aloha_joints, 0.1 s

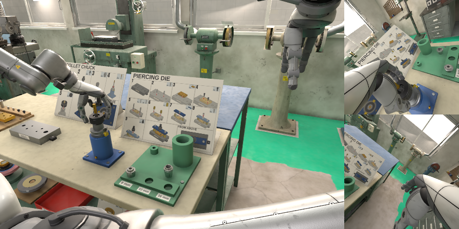R joints 81 92 -35 86 -88 96 -164, 544 -441 1250, 0 0 -100, 100 0 0, 104, tips 9 -10 133, 25 112 135, 7 113 135, -11 113 131. L joints 140 67 -141 133 71 -22 66, 562 154 1029, -1 1 -100, -84 55 2, 56, tips 13 -15 134, 26 -87 136, 6 -87 136, -11 -44 71. Torso joints 624. Base. Camera -2 -413 1400, 81 38 -44, 41 -91 -3
[2.441, 1.167, -2.467, 2.322, 1.234, -0.378, 1.151, 0.54, 0.013, -0.015, 0.134, 0.026, -0.087, 0.136, 0.006, -0.087, 0.136, -0.011, -0.044, 0.071, 1.405, 1.608, -0.607, 1.495, -1.537, 1.678, -2.854, 1.00, 0.009, -0.010, 0.133, 0.025, 0.112, 0.135, 0.007, 0.113, 0.135, -0.011, 0.113, 0.131, 0.624, 0.000, 0.000, 0.000]

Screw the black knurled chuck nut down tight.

[2.293, 1.187, -2.207, 2.388, 1.125, -0.844, 1.678, 0.54, 0.013, -0.014, 0.134, 0.026, -0.088, 0.136, 0.006, -0.087, 0.136, -0.011, -0.044, 0.071, 1.401, 1.611, -0.606, 1.493, -1.534, 1.675, -2.858, 1.00, 0.009, -0.010, 0.133, 0.025, 0.112, 0.135, 0.007, 0.113, 0.135, -0.011, 0.113, 0.131, 0.624, 0.000, 0.000, 0.000]
